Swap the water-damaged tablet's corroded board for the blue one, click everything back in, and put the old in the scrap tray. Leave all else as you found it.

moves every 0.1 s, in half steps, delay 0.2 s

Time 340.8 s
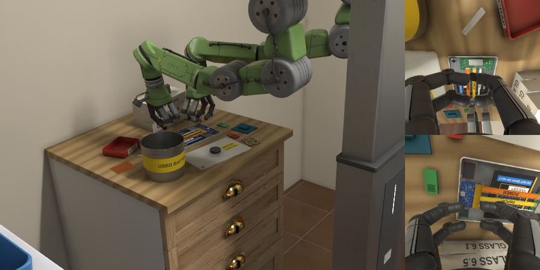C525 R484680670496600495444493417023t518480631i518519631m482520631r482480631e560613649 L456670632511599508437500577000t500500647i518489608m482489608r482511608e511617581

R508498567504460499500
R509498568504462499500
R509496568505462496500
R510498573505462496500
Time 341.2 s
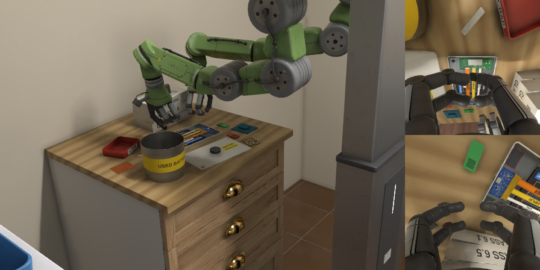C525 R485680683498600496466495406023t518480631i518519631m482520631r482480631e557612655 L456670632511599508437500577000t500500647i518489608m482489608r482511608e511617581

R508500577503462498500
R508504577503462498500
R509506571503462498500
R507520550503468498500
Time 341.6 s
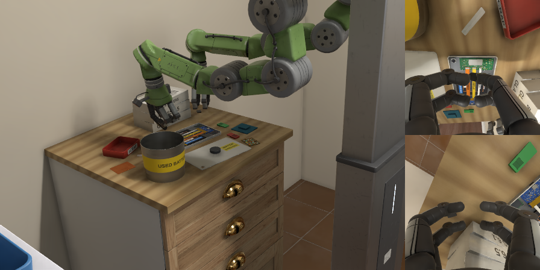C525 R487680699502600498493498400023t518480631i518519631m482520631r482480631e553609664 L456670632510599508437500577000t500500647i518489608m482489608r482511608e511617581

R505530526504476499500
R504524509
R503508500503496500500
R503498498
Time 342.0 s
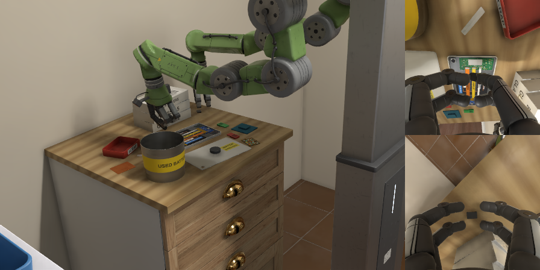C525 R488685708504600500514500401023t518480631i518519631m482520631r482480631e550608668 L456670632510599508437500577000t500500647i518489608m482489608r482511608e511617581

hold
R503500498
R503506498498500501500
R502512496
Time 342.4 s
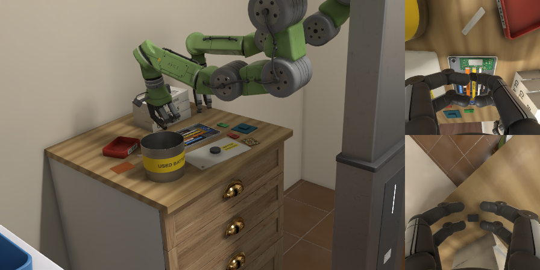C525 R488685708504600501515500401023t518480631i518519631m482520631r482480631e550609667 L456670632510599508437500577000t500500647i518489608m482489608r482511608e511617581

R503514498
R503512498
R503508498501500502500
R503508498
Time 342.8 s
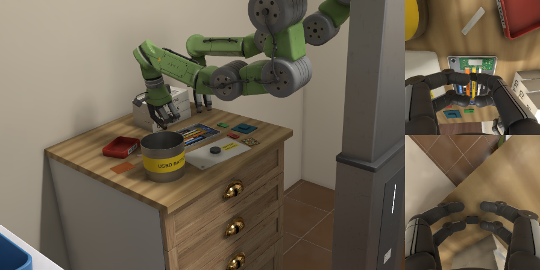C525 R488688708504600500515499401023t518480631i518519631m482520631r482480631e550609668 L456670632511599508437500577000t500500647i518489608m482489608r482511608e511617581

R503508500
R503506500
hold
R503504498
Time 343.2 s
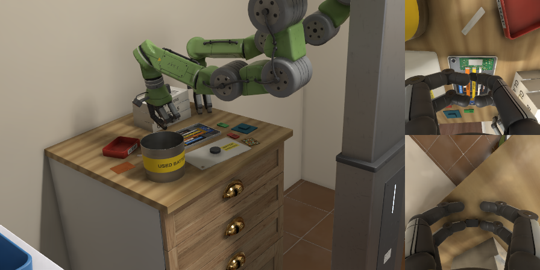C525 R488690708503600500515500401023t518480631i518519631m482520630r482481630e550610668 L456670632510599508437500577000t500500647i518489608m482489608r482511608e511617581

hold
Rr500499501
Rt500504500i500497500m500498501r500502501
Rt500506500i500495500m500496501r500504501
Ri500495500
Rt500504499i500495499m500495500r500505500
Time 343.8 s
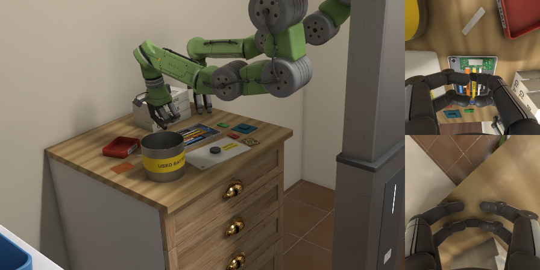C525 R488690708503600501515500401018t518483631i518517631m482518630r482482630e550610668 L456670632510599508437500578000t500500647i518489608m482489608r482511608e511617581

Rt500503500i500495500m500501500r500500501
Ri500495500r500499500
Rt500503500i500495500m500501500
Rt500503500i500495500
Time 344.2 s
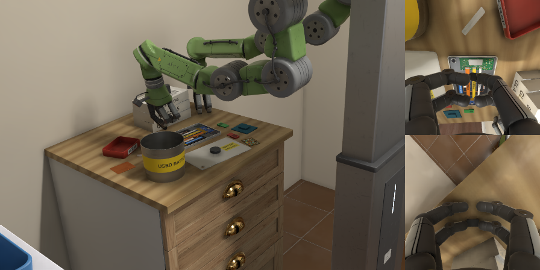C525 R487690708502600501515500401009t518488631i518512631m482517630r482484631e550610668 L456670632510599508437500577000t500500647i518489608m482489608r482511608e511617581

Rt500503500i500495500
Rt500503500i500495500
Rt500503500
Rt500503500
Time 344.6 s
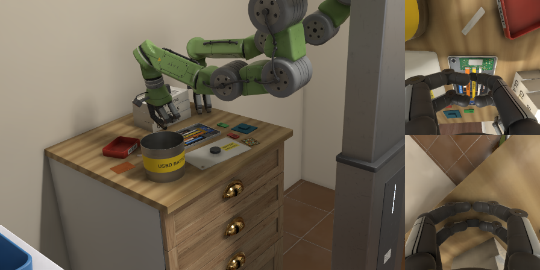C525 R487690708503600501515500401000t518492631i518506631m482517630r482483630e550610668 L456670632510599508437500577000t500500647i518489608m482489608r482511608e511617581

Rt500504500
Rt500499499i500498499m500499500r500501500
Rt500501498i500495497m500496499r500504499
Rt500502497i500494496m500495498r500505498
Rt500503498
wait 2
R506496498
R506488498
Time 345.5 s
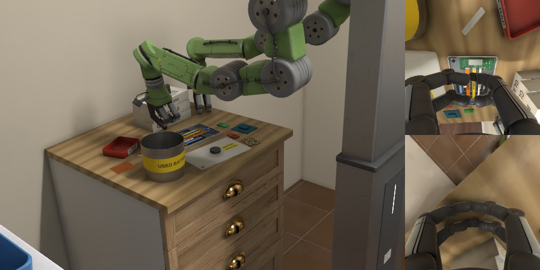C525 R487690708503600501515500401000t518492630i518504630m482517629r482484630e550610668 L456670632510599508437500577000t500500647i518489608m482489608r482511608e511617581

R504480499
R502470499
R503442498t500501500i500497499m500499500r500501500
R504416495500498500500i500498499
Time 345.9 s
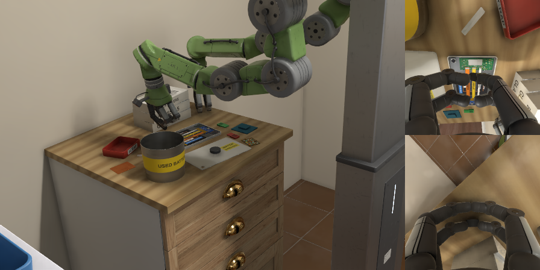C525 R488687708503600500515500401000t518492630i518504630m482516629r482484630e551609667 L456670632511599508437500577000t500500647i518489608m482489608r482511608e511617581

R507412482500494500500t500500499
R510428463499488498500
R515454434499478498500
R517474410499468498500
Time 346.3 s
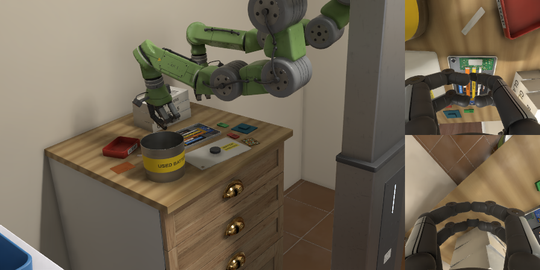C525 R488671704503600501519500402000t518491630i518504630m482516630r482484630e554606664 L456670632511599508437500578000t500500647i518489608m482489608r482511608e511617581

R519492393499462498500
R519496388500460500500
R520502387499460498500
R521508392499460498500e531530452 Le497498502
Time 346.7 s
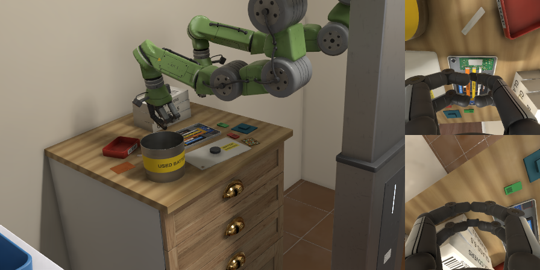C525 R491667687502600502539501408000t518491630i518504630m482516630r482484630e561611652 L456670632511599508437500578000t500500647i518489608m482489608r482511608e511617581

R515526411499468498500t500502499
R513548435499476498500
R508576464
R504590485i500497499
